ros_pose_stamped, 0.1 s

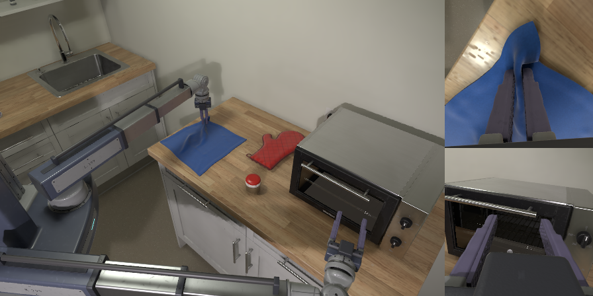R 953 -69 1171, 45 89 3, 89 -45 0, 53. L 512 764 925, 0 0 -100, 100 -2 0, 10. Camera 625 -594 1905, -2 76 -65, 100 -2 -5
right_pose: {position: {x: 0.9527, y: -0.0693, z: 1.1709}, orientation: {x: -0.593, y: -0.363, z: -0.612, w: 0.376}}
right_gripper: {position: 0.0533}
left_pose: {position: {x: 0.5123, y: 0.7640, z: 0.9252}, orientation: {x: 0.715, y: 0.699, z: -0.002, w: 0.001}}
left_gripper: {position: 0.0098}

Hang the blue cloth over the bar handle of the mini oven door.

right_pose: {position: {x: 0.9530, y: -0.0689, z: 1.1709}, orientation: {x: -0.594, y: -0.363, z: -0.611, w: 0.376}}
left_pose: {position: {x: 0.5119, y: 0.7648, z: 0.9250}, orientation: {x: 0.715, y: 0.699, z: -0.002, w: 0.001}}
left_gripper: {position: 0.0054}
